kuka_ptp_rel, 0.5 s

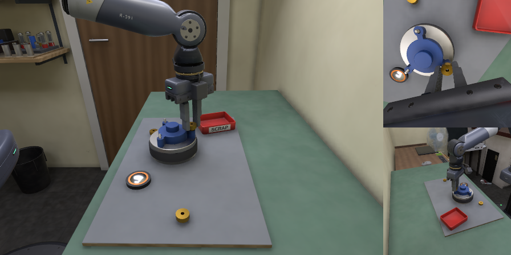R joints 9 55 52 0 72 60, 651 -91 95, 1 0 -100, 93 36 1, 23. Torso joints 480. Camera 496 -613 365, 25 85 -46, 95 -30 -3

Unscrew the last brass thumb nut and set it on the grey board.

PTP_REL {A1 0.00, A2 -0.10, A3 0.17, A4 0.21, A5 -0.29, A6 -58.32}
GRIP(12.2)
